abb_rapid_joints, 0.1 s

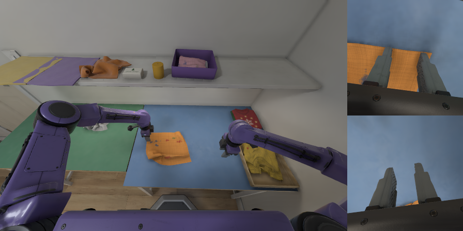R joints 74 76 88 129 -76 -95 -4, 376 -270 112, 0 0 -100, -100 5 0, 31. L joints 99 24 42 84 -58 -56 -23, 525 171 14, 0 0 -100, 100 4 0, 41. Torso joints 764. Base. Head 0 50. Camera 126 0 715, 64 0 -77, 0 -100 0
T_ROB_R: MoveAbsJ [73.8,75.9,88.3,129.3,-75.6,-94.9,-3.8], vmax, fine, tool0;
T_ROB_R: g_MoveTo 31.1;
T_ROB_L: MoveAbsJ [99.3,24.0,41.7,84.4,-58.4,-55.7,-22.9], vmax, fine, tool0;
T_ROB_L: g_MoveTo 41.3;
Set_torso [763.8];
Set_base [0.0,0.0,0.0];
Set_head [0.0,50.0];

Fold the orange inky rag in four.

T_ROB_R: MoveAbsJ [73.8,75.8,88.3,129.2,-75.5,-95.0,-3.9], vmax, fine, tool0;
T_ROB_L: MoveAbsJ [98.8,23.8,41.7,84.0,-58.4,-55.6,-23.4], vmax, fine, tool0;
T_ROB_L: g_MoveTo 41.4;
